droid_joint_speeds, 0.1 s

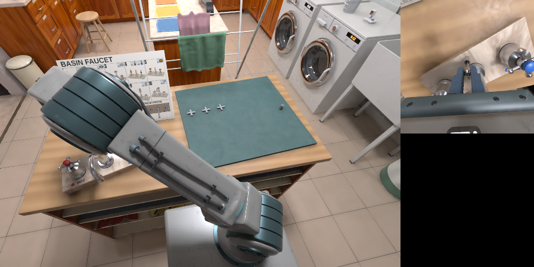R joints -64 42 -23 84 17 59 48, 443 442 113, 0 -1 -100, -19 -98 1, 12. Torso joints 538. Base. Camera -4 137 681, 58 -11 -80, -19 -98 0

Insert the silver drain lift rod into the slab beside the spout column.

[0.00, 0.00, 0.00, 0.00, 0.00, 0.00, 0.00, 0.76, 0.000, 0.000, 0.000, 0.00]
